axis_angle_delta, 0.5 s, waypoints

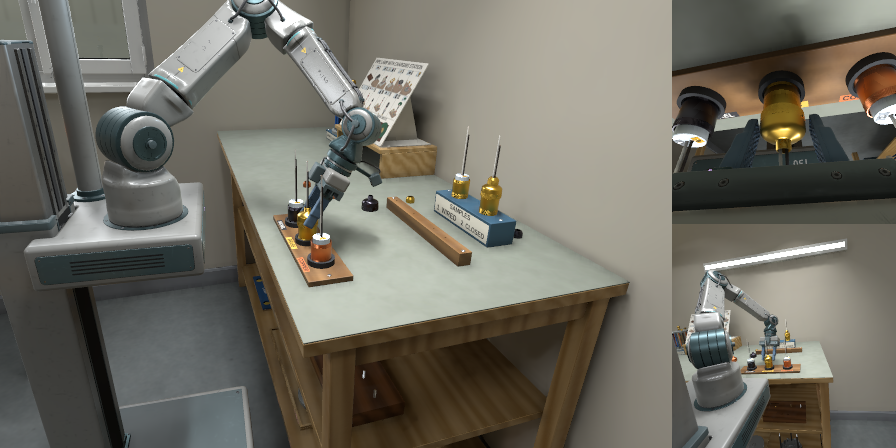R 394 -55 72, -50 3 -87, -5 -100 -1, 53. Base. Camera 216 -931 432, 25 89 -39, 97 -26 2

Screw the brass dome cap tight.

position: 0.0 0.0 -0.5; rotation: -0.01 0.00 -1.00 20.8; gripper: 3.6
base: 0.0 0.0 0.0
